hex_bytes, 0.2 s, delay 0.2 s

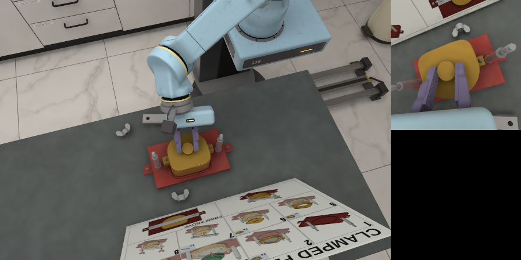R -24 626 226, 9 71 -70, -99 1 -12, 27. Camera 708, 1 92 39, 100 -1 0

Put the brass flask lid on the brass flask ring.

7F37FC8028008008007B6
